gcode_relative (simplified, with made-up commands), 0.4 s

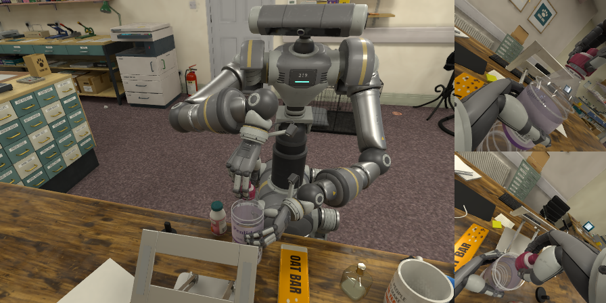R 647 -152 248, 0 1 -100, 92 -39 0, 28, tips 14 19 104, 20 59 105, 5 60 105, -9 36 47, -19 35 43. L 650 -150 133, 10 -99 -13, -100 -10 0, 74, tips 13 8 104, 18 -79 106, 4 -78 105, -10 -79 102, -23 -76 91. Camera 1120 -116 650, -84 -15 -53, -15 99 -4

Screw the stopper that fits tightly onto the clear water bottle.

T1 G91 G1 X-0.2 Y0.6 Z-1.0 A-0.3 B0.5 C-41.8 S13.2
T2 G91 G1 X0.0 Y0.1 Z0.0 A0.0 B0.0 C0.0 S59.3
T2 M100 (thumb) 1.2 -0.3 0.1
